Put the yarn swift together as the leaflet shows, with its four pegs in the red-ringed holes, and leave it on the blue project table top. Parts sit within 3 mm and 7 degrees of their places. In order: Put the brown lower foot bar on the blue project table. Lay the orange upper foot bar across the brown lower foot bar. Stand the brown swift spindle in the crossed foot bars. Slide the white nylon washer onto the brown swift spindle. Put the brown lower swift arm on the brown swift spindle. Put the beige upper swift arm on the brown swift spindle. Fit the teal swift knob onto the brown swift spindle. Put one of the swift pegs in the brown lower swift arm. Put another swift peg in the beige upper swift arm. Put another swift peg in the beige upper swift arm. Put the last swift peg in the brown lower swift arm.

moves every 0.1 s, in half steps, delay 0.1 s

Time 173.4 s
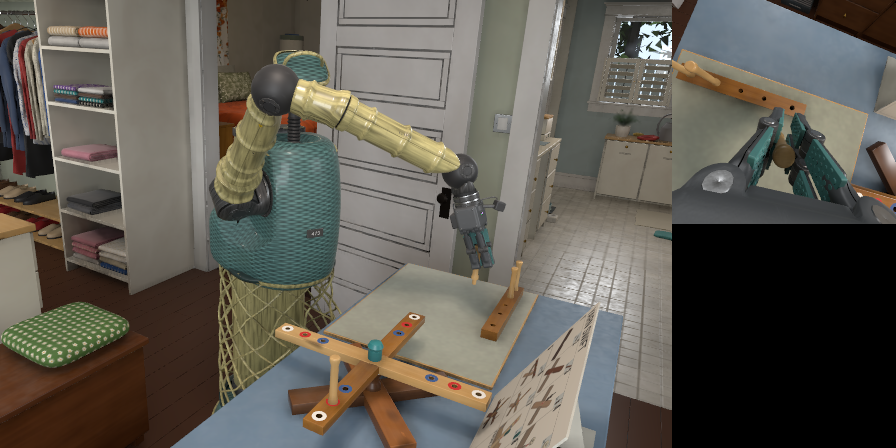C518 R593617555532593484455501411013e462522553

R408500444e389474490
R409498442e386480491
R409498442e386484493
R411500443e387488496
R411500443e386492498
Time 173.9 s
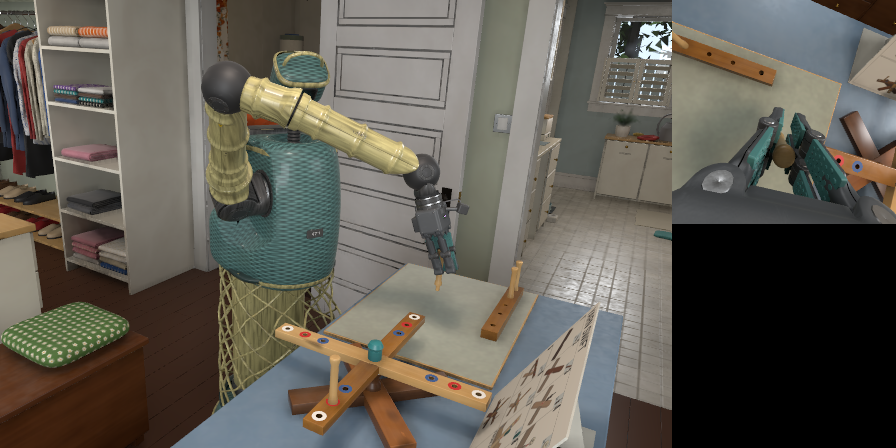C518 R567616540532593484455501411013e436523546

R411498443e383496501
R411500443e384500503
R411500443e382504507
R409498442e381508509
R409498442e382514511
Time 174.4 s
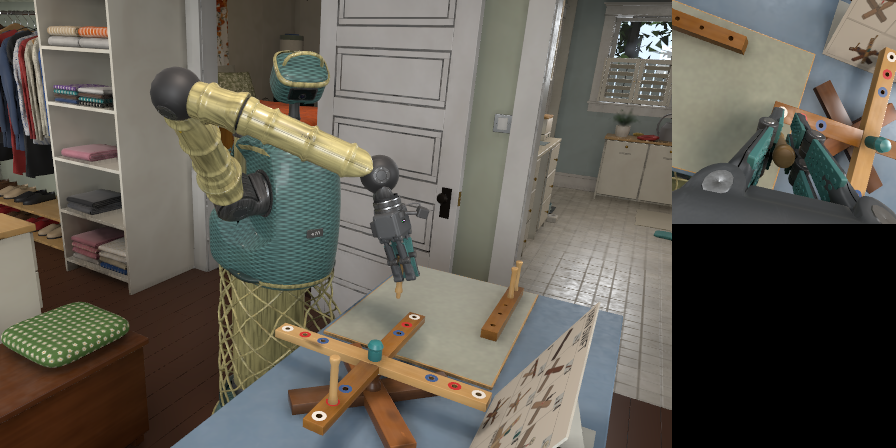C518 R541614525532593485455501411013e408529542

R411498443499498502500e385518517
R411500443e386522519
R411500443e387526520
R409498442e389528523
R411500443e392534524
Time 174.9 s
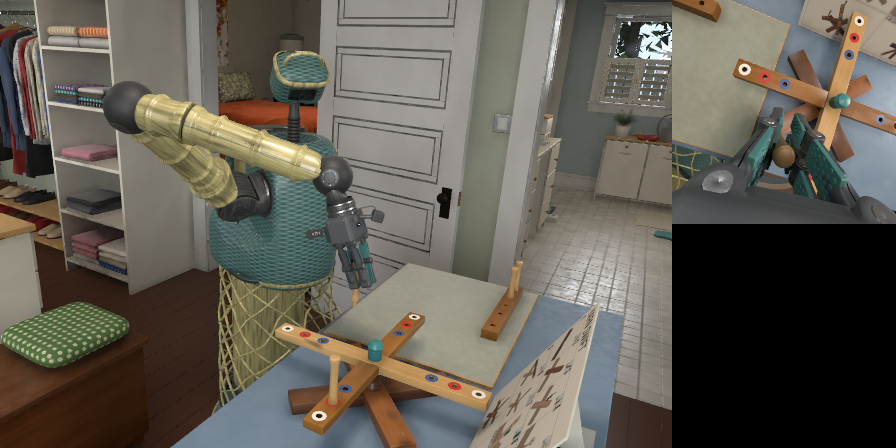C518 R515613510532593485456500410013e383538543

R413504444e399538525
R422510448501500503500e407538524
R447528465e431530519
R477544482e455520514
R497538492e471510512
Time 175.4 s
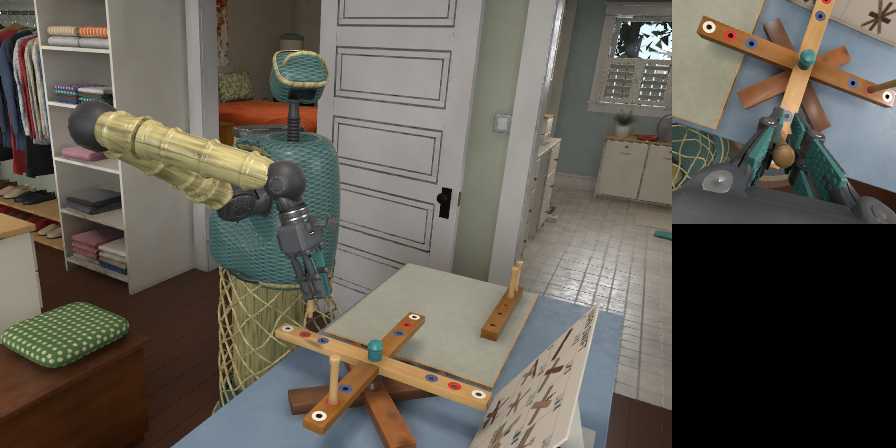C518 R495617498532594485456501410013e369548544

R502524496e472506514
R501512498
R503508499
hold
R503504497
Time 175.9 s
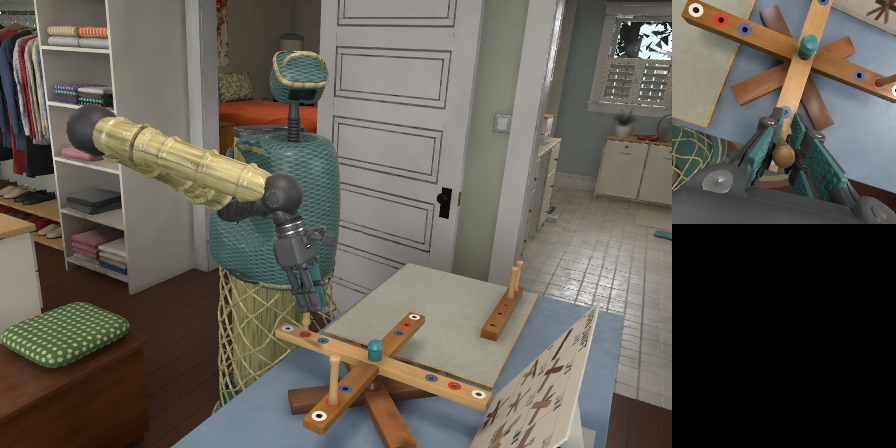C518 R495621497531594485456500410013e369548543

hold
hold
hold
R500510500
R497518501
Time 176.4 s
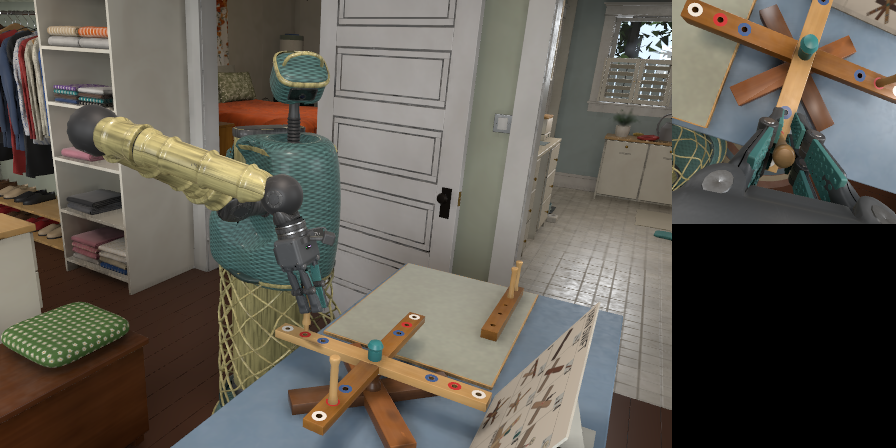C518 R495622497531594485456500410013e369549543

R498520499
R501516498
R502512496
R502510496
R503508497
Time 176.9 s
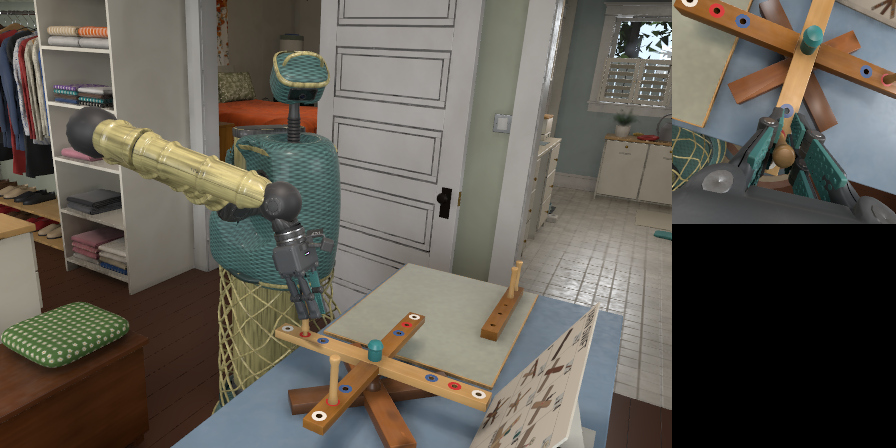C518 R494626497531594485456500410013e369550542

R503506499
hold
hold
R503510497
R505518498
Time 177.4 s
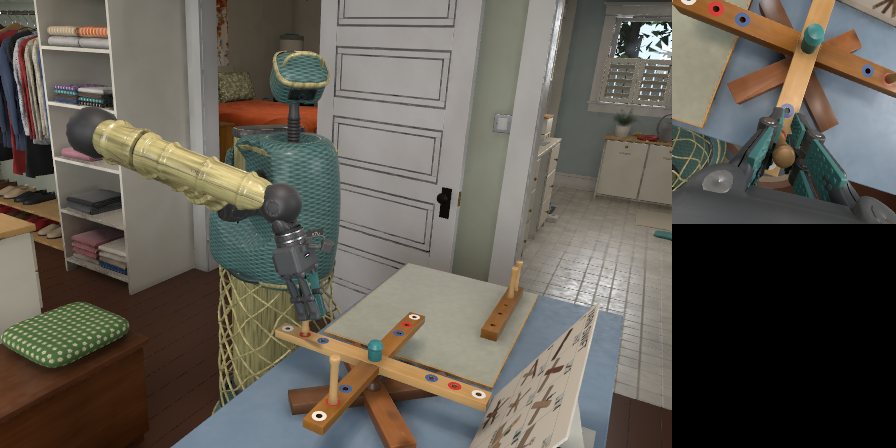C518 R494627498531594485456500410013e369550542

R505516498
R503508499500500500521
hold
hold
hold
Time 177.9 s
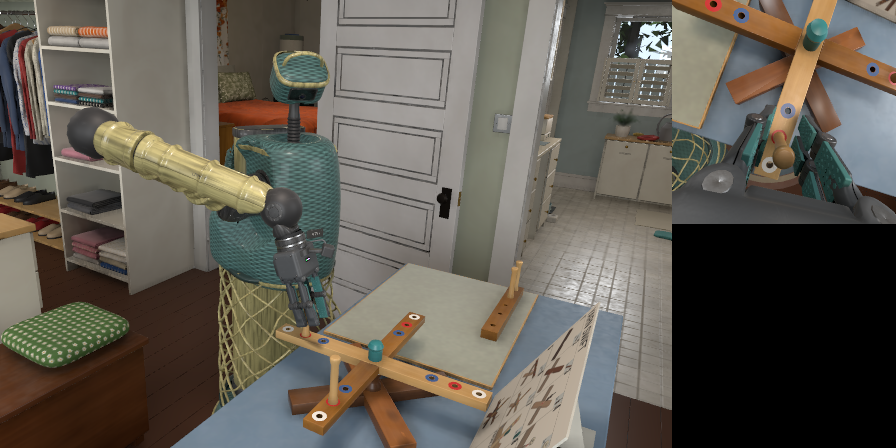C518 R495628498531594485456500410034e369550542

hold
hold
R502486496
R502464496e467494523
R503436499e464488528
R506416500e469478533
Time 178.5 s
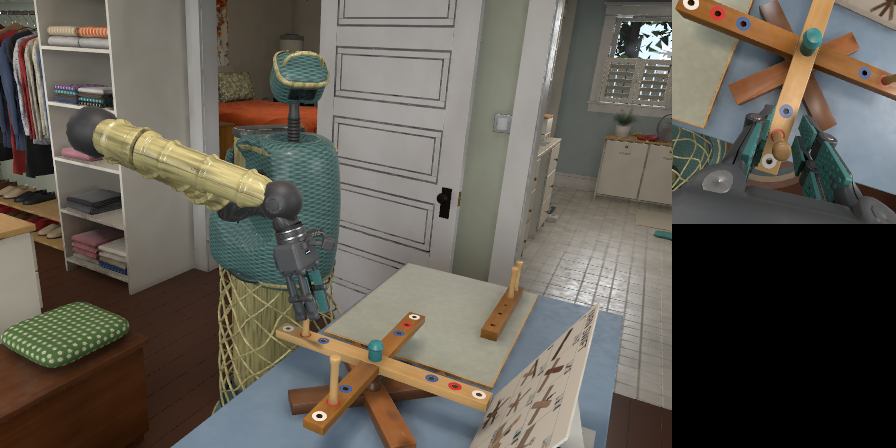C518 R495620497532594485456500410034e368548543

R518406508e482466533
R534412518e495456533
R560438534e516452524
R578468546e533450518
R589496552e543452516
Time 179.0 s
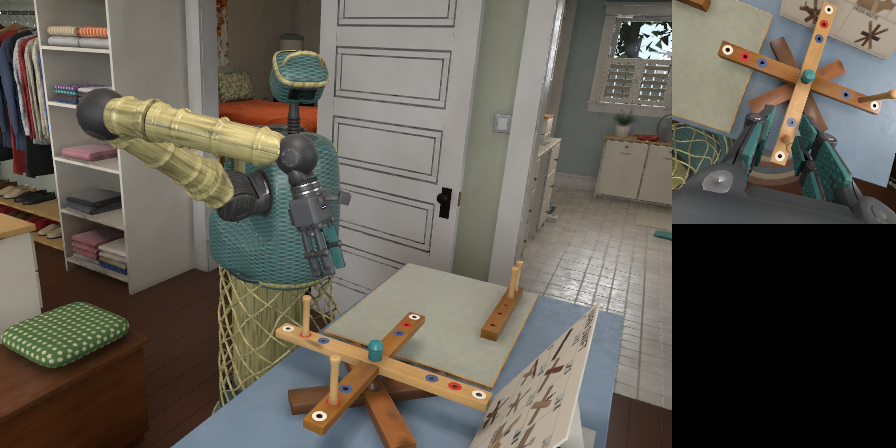C518 R506600505531594485456500410034e378537546

R590510555e547456513
R590516555500498500500e549458512
R590516555e552458515
R591516558501498498500e556458517
R591518558e558460518
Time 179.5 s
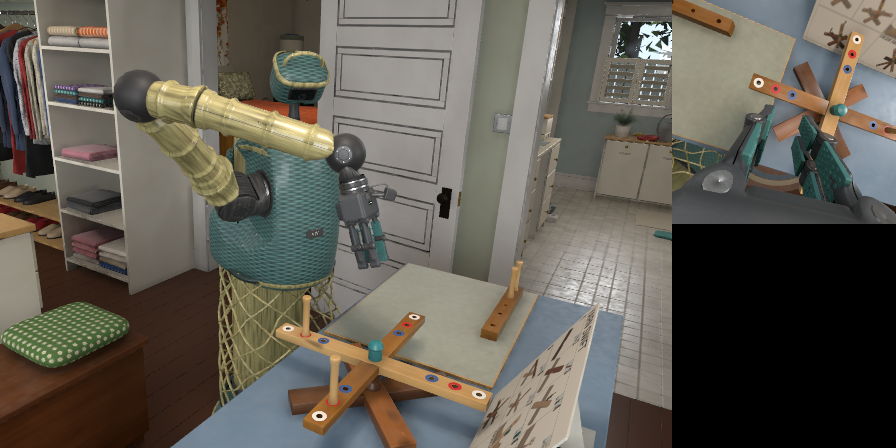C518 R531603521531594485457500410034e400527546

R592516556e561460521
R590516555e563462524
R590516555e565464525
R592516556499498497500e568464529
R590518555e569466531
